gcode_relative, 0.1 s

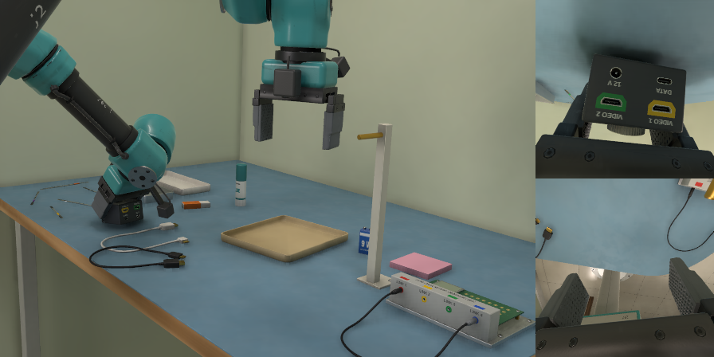R 632 -250 1043, 0 0 -100, 0 -100 0, 94. L 785 224 832, 11 61 -78, -98 18 0, 60. Camera -148 -613 1173, 87 45 -22, 47 -88 4

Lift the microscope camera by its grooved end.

T2 G91 G1 X0.0 Y0.0 Z0.0 A0.0 B0.0 C0.0 S77.8
